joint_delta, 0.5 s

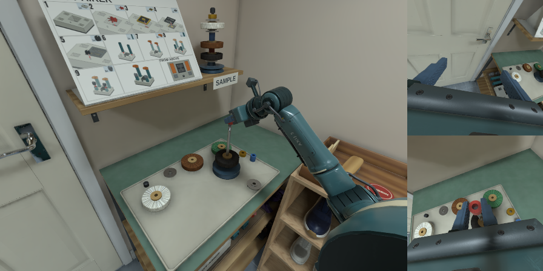R joints 32 46 -3 102 -132 75 5, 588 -391 253, 79 10 -61, 12 -99 -1, 24. L joints 151 -11 98 128 91 92 -118, 354 430 428, 86 -16 -48, -16 -99 5, 110. Torso joints 403. Base. Head -27 32. Camera 109 -40 552, 76 -38 -53, -45 -89 0

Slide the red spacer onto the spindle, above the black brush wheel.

R489499502499498491498476 B500500500
